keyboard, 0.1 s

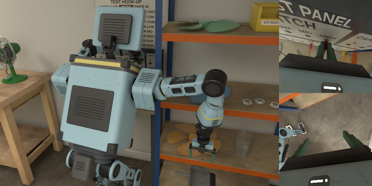R 329 898 964, 1 100 -1, 93 -1 -37, 110. L -13 547 1661, 18 75 63, 96 1 -28, 11. Base. Camera 1611, -1 44 90, 100 3 0

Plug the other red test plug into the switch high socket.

L> x11
